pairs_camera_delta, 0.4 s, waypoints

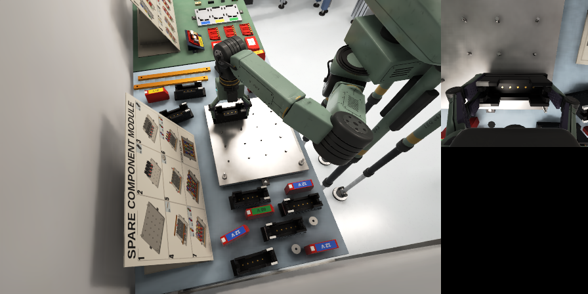R 33 -121 848, 4 56 83, -98 17 -8, 105. Base. Camera 1596, -2 -49 -87

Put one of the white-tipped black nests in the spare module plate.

position x=+0 y=+4 z=+9 grip=-9 | base forward=+0 left=+0 turn_left=+0.0
